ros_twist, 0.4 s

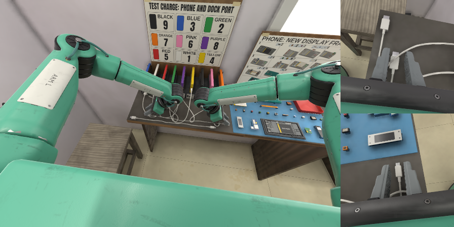R 548 -223 41, 0 -70 -71, -100 0 0, 22. L 554 193 41, 0 70 -71, 100 0 0, 25. Base. Camera 129 9 627, 58 8 -81, 14 -99 0

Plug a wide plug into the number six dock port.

right_twist: {linear: {x: 0.000, y: -0.004, z: -0.014}, angular: {x: 0.00, y: 0.00, z: -0.02}}
right_gripper: {position: 0.022}
left_twist: {linear: {x: -0.003, y: 0.080, z: -0.034}, angular: {x: 0.00, y: 0.00, z: 0.02}}
left_gripper: {position: 0.025}
cmd_vel: {linear: {x: 0.000, y: 0.000}, angular: {z: 0.000}}
